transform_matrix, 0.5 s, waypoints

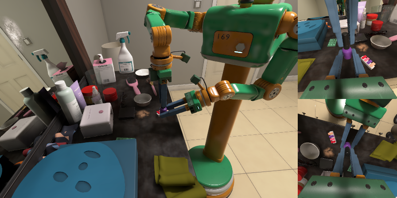R 418 -107 116, -1 2 -100, 59 81 1, 16. L 418 -107 67, 59 -71 -39, -76 -65 2, 26. Camera 775 170 436, -59 -58 -56, -67 74 -6
right matrix: -0.808 0.589 -0.008 0.418 0.589 0.808 0.016 -0.107 0.016 0.008 -1.000 0.116; gripper: 0.016
left matrix: 0.263 -0.761 0.593 0.418 -0.285 -0.649 -0.706 -0.107 0.922 0.017 -0.387 0.067; gripper: 0.026

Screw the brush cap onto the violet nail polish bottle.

right matrix: 0.157 0.987 -0.014 0.418 0.988 -0.157 0.013 -0.107 0.011 -0.016 -1.000 0.116; gripper: 0.000
left matrix: 0.256 -0.760 0.597 0.417 -0.286 -0.650 -0.705 -0.108 0.924 0.010 -0.383 0.067; gripper: 0.000
